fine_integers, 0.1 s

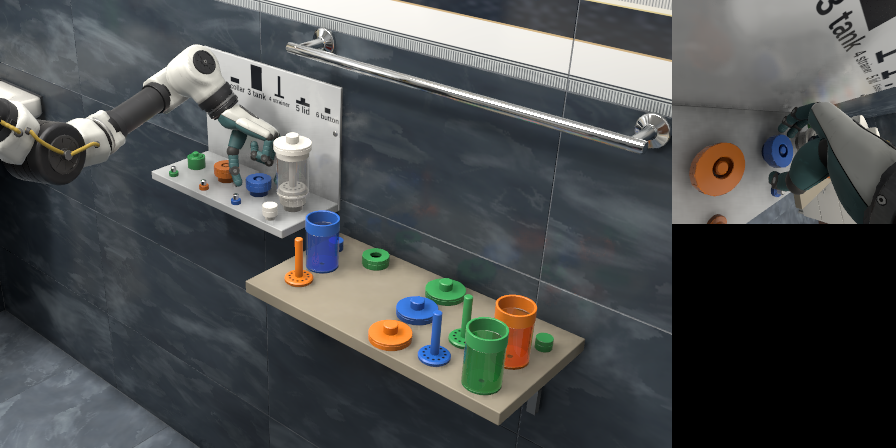R 559 -425 89, -22 -15 -97, 57 -82 0, 57, tips 10 11 124, 25 82 125, 6 83 125, -10 42 58, -22 41 53. Base. Camera -695 -1192 760, 80 39 -46, 44 -90 2
55943,-42542,8922,29045,9012,-3848,5679,1011,1082,12386,2457,8219,12532,576,8304,12536,-1014,4186,5830,-2180,4078,5289,0,0,0

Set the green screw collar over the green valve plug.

55967,-42517,9017,29050,9007,-3852,5617,1387,1073,12392,2357,8219,12532,661,8187,12540,-1014,4186,6230,-2120,3947,5718,1,-1,-3
